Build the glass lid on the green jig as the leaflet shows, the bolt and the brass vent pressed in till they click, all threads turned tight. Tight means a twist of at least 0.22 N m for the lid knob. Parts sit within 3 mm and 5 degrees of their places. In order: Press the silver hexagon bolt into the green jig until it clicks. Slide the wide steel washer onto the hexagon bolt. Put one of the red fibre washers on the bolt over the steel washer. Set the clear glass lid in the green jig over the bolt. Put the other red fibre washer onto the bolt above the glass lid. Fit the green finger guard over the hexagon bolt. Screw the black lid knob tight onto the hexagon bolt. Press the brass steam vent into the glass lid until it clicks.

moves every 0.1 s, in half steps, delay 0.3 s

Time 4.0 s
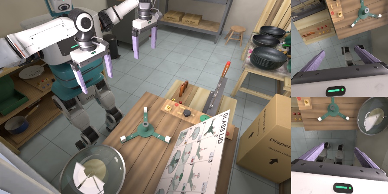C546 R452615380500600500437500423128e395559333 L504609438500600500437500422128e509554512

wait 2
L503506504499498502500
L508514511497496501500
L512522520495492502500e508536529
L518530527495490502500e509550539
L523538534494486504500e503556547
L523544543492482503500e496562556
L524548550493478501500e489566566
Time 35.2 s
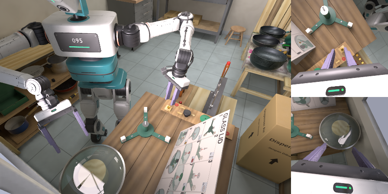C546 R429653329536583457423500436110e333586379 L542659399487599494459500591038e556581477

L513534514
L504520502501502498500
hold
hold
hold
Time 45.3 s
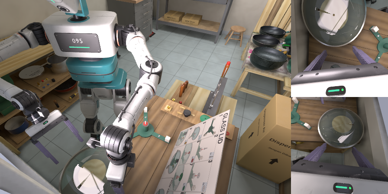C546 R424662324546583467441500419110e328592381 L486660299500600500514500599110e509593371

R501538498 L500536500
R502540501 L500538500
R503534499 L498534499
R505522496 L493522501
R511508492 L487510503
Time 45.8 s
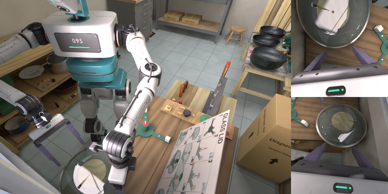C546 R425671324546583467441500419110e330597381 L486669299500600500514500599110e508597371

R513502493 L487502504
R512500495 L489500503
R512498495 L487500504
R514498494 L484500505
hold
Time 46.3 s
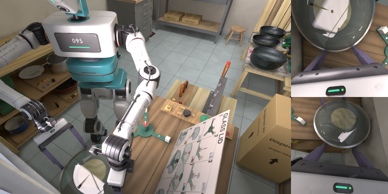C546 R426674323545583468441500419110e332599380 L484673299501600500513500599110e508599371

hold
hold
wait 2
R514484494 L484490505
R514472494 L486476506
R519450498 L488458510e513474502
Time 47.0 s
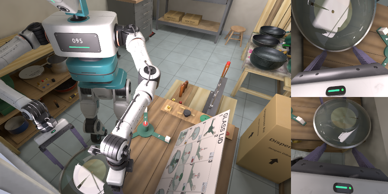C546 R426675322544584468441500419110e333599379 L484672300502600499512501599110e508599371

R523438507 L494446520
R536446523496498495500 L508454538502502505500
R550462535 L523470552
R559470544497498496500 L531480558502502505500
R558472545496496495500 L532482561502500505500
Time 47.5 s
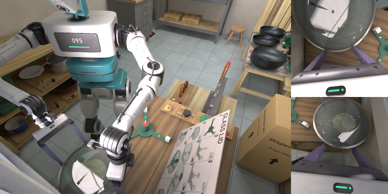C546 R429666326544584469442500419110e333594379 L487663303502600499512501599110e515594373

R558472545 L531484563
R557474547e528486490 L529484562503502504500
R559476548498496495500 L531484563503502504500
R558478545 L531484563503500504500
R559478546 L531488563
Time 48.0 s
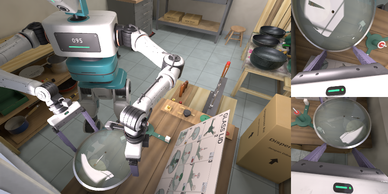C546 R443661341544584469443500418110e340591376 L501658319502600499509501600110e535593385

R559480546496496494500 L531490563504500506500e547488553
R559482546 L531494563e543490556
R559484546496496494500 L531494563
R559488548 L531496563503500504500
R559492548496496495500 L531500563
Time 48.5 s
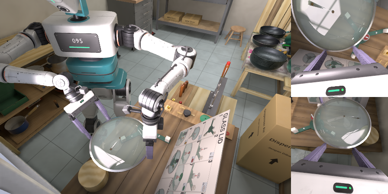C546 R455659355545584471445500416110e350590374 L514656335502600499507501600111e549591399

R559496546 L531504563502500505500
R559500546498496495500 L531508563
R558504545 L530514560504500505500
R556508544496496494500 L526518558
R552512538 L524522555502500505500
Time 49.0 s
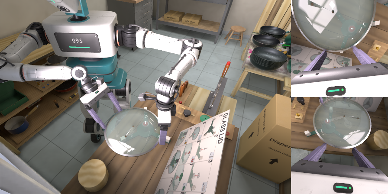C546 R467660367545585472447500415110e363591372 L526657349502600499504501600111e558591417

R548512534 L518520548
R539508525 L509516534
R529504513498498495500 L499510524
L491504513
R515492497496498494500
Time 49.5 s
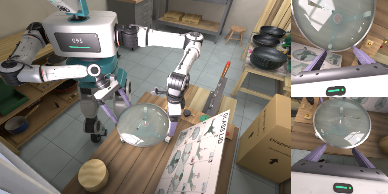C546 R477665378546584472449499414111e376595373 L536663361502600499503501600111e562590431

hold
R513490496 L484500505
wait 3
R515496497496500494500 L485506503
R517502498 L486510502502506505500
R517504498 L486512502
